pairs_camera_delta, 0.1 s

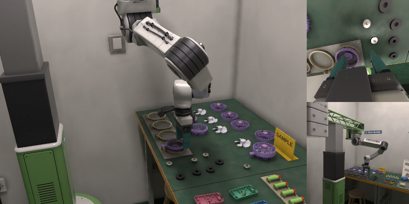R 122 160 1194, 4 93 38, 23 36 -91, 73. Base. Camera 672, -4 -93 -38

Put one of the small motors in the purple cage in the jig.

position x=+28 y=+21 z=-33 rotation rx=+0.1 ry=+0.1 rz=+0.0 grip=-37 | base forward=+0 left=+0 turn_left=+0.0
